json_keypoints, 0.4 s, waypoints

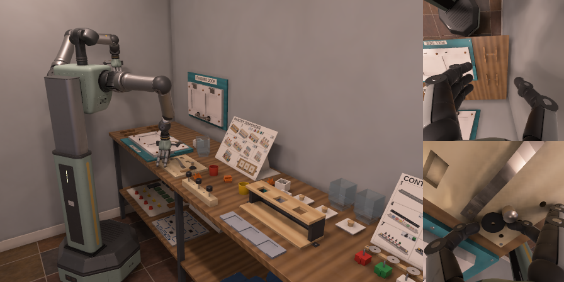R 186 -470 837, 0 1 -100, -97 -26 -1, 44, tips 0 -32 129, 23 99 132, 0 30 131, -23 102 129. L 578 190 1272, -1 0 -100, 63 77 -1, 76, tips 0 48 145, 23 -46 147, 0 -46 146, -23 -46 147. Base. Camera -1442 -1523 1619, 86 39 -32, 41 -91 0
{"right": {"points": [186.1, -471.6, 956.6, 217.4, -462.2, 836.8, 155.5, -478.7, 836.5], "thumb": [0.0, -31.7, 128.7], "index": [23.0, 99.1, 132.3], "middle": [0.0, 30.0, 130.8], "ring": [-23.0, 102.3, 129.5]}, "left": {"points": [579.6, 190.0, 1391.7, 608.4, 227.0, 1271.2, 547.6, 152.8, 1272.1], "thumb": [0.0, 48.0, 144.5], "index": [23.0, -45.8, 146.7], "middle": [0.0, -45.7, 146.3], "ring": [-23.0, -45.9, 146.9]}, "base": [0.0, 0.0, 0.000]}

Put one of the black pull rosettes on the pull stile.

{"right": {"points": [185.9, -471.3, 957.0, 211.7, -463.4, 837.2, 160.9, -476.9, 836.9], "thumb": [0.0, -26.1, 129.1], "index": [23.0, 102.6, 128.8], "middle": [0.0, 22.0, 130.8], "ring": [-23.0, 102.1, 129.4]}, "left": {"points": [579.4, 190.6, 1391.7, 608.3, 227.7, 1271.2, 547.2, 153.1, 1272.2], "thumb": [0.0, 48.1, 144.4], "index": [23.0, -46.2, 146.7], "middle": [0.0, -46.1, 146.3], "ring": [-23.0, -46.2, 146.9]}, "base": [-0.1, 0.0, 0.000]}
